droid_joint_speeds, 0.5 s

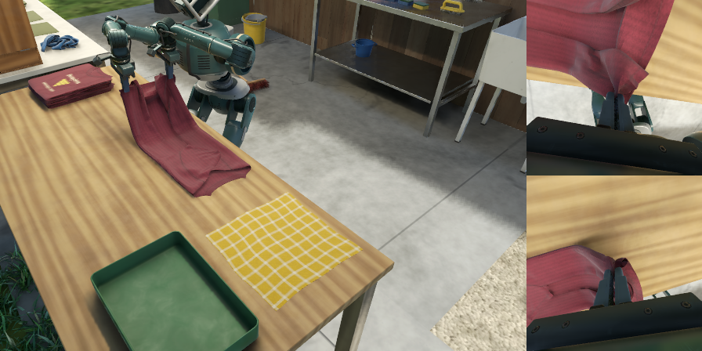R joints 117 5 -101 55 -66 108 -106, 518 -53 215, -7 -15 -99, -42 -89 17, 5. L joints 113 26 -80 106 121 -95 61, 343 32 216, -7 -14 -99, -42 -90 16, 4. Torso joints 255. Base. Camera 1587 1060 926, -71 -34 -62, -43 90 0

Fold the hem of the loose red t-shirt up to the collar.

[0.05, -0.10, -0.10, -0.14, 0.09, 0.01, -0.07, 0.95, 0.01, 0.04, 0.01, -0.02, 0.02, -0.04, -0.04, 1.00, 0.000, 0.000, 0.000, 0.000]
